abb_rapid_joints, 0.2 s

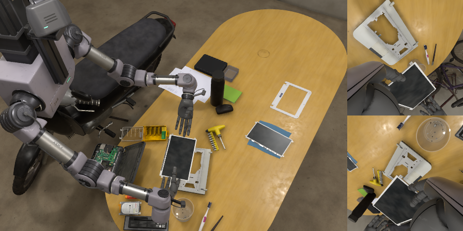R joints 38 9 51 69 -97 87, 582 -129 339, -2 99 16, -4 16 -99, 96, tips 15 -12 123, 28 126 113, 5 100 125, -18 125 113, -40 102 103. L joints 31 10 62 72 -94 91, 573 137 341, 3 -99 17, -1 17 99, 96, tips 15 12 123, 27 -111 122, 5 -126 120, -17 -112 120, -40 -101 104. Torso joints 679. Base. Camera 811 -773 1695, -18 57 -80, 97 23 -6
T_ROB_R: MoveAbsJ [37.8,8.9,50.9,69.1,-96.9,87.3], vmax, fine, tool0;
T_ROB_R: g_MoveTo 96.0;
T_ROB_R: Set_thumb [15.0,-12.2,122.9];
T_ROB_R: Set_index [28.2,126.3,113.3];
T_ROB_R: Set_middle [5.0,100.1,125.2];
T_ROB_R: Set_ring [-18.0,124.9,113.2];
T_ROB_R: Set_little [-39.8,102.3,102.9];
T_ROB_L: MoveAbsJ [31.0,10.5,62.2,71.8,-94.2,91.4], vmax, fine, tool0;
T_ROB_L: g_MoveTo 96.0;
T_ROB_L: Set_thumb [15.1,12.2,122.9];
T_ROB_L: Set_index [26.5,-111.2,122.1];
T_ROB_L: Set_middle [5.0,-126.4,120.4];
T_ROB_L: Set_ring [-16.6,-111.7,119.8];
T_ROB_L: Set_little [-39.5,-101.0,103.7];
Set_torso [679.3];
Set_base [0.0,0.0,0.0];

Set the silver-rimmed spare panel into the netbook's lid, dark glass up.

T_ROB_R: MoveAbsJ [37.5,8.8,50.8,70.7,-96.2,87.3], vmax, fine, tool0;
T_ROB_R: Set_thumb [15.0,-12.0,123.1];
T_ROB_R: Set_index [28.4,129.6,110.6];
T_ROB_R: Set_middle [5.0,99.9,125.2];
T_ROB_R: Set_ring [-17.5,115.7,118.1];
T_ROB_R: Set_little [-39.4,102.4,102.9];
T_ROB_L: MoveAbsJ [31.1,10.3,61.5,73.3,-94.0,91.1], vmax, fine, tool0;
T_ROB_L: Set_thumb [15.0,11.9,123.1];
T_ROB_L: Set_index [26.5,-111.4,122.1];
T_ROB_L: Set_middle [5.0,-120.6,122.7];
T_ROB_L: Set_ring [-16.5,-111.2,119.8];
T_ROB_L: Set_little [-40.0,-102.3,102.9];
